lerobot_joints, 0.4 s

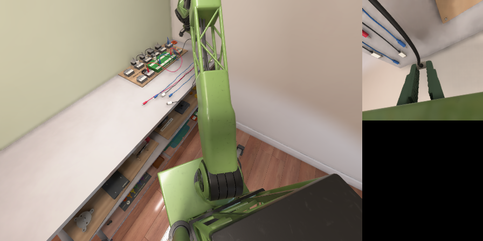R joints 12 49 71 -36 49 -98, 1049 -324 117, 16 -49 -86, 95 30 0, 17. Torso joints 543. Base. Head -20 55. Camera 7 170 632, 53 -19 -82, -34 -94 0
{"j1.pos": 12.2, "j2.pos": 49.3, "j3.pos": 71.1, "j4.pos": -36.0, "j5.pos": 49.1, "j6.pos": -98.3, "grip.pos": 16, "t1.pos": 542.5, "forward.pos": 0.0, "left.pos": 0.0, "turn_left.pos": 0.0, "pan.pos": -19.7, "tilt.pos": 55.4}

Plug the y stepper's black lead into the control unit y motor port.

{"j1.pos": 10.7, "j2.pos": 51.3, "j3.pos": 62.7, "j4.pos": -21.1, "j5.pos": 62.2, "j6.pos": -95.8, "grip.pos": 0, "t1.pos": 542.5, "forward.pos": 0.0, "left.pos": 0.1, "turn_left.pos": 0.0, "pan.pos": -19.6, "tilt.pos": 55.4}
